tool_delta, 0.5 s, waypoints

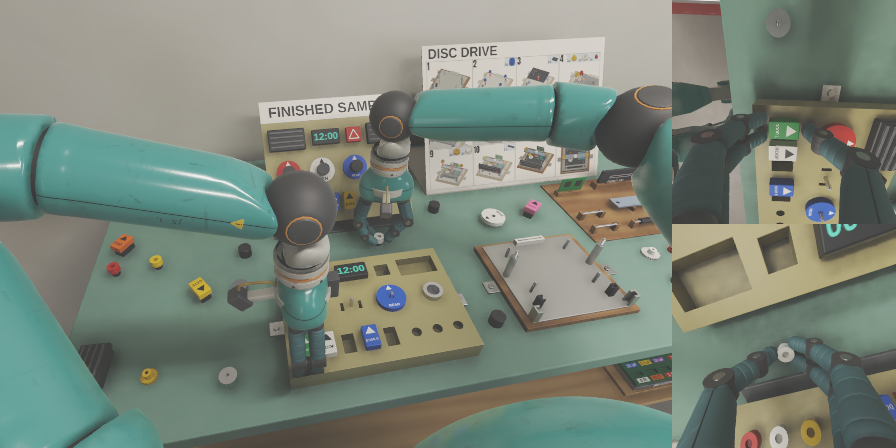R 89 494 523, 0 100 0, -100 0 6, 11, tips 0 -15 146, 12 13 147, -12 14 147. L -36 472 284, -2 100 -2, -18 1 98, 37, tips 0 28 146, 12 -26 147, -12 -26 147. Base. Camera 1319, 1 67 74, 100 -1 0

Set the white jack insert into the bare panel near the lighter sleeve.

R500500500500500500489t500507497i500496498m500495498 L501494485500500500502t500500500i500499500m500499500 B500500500
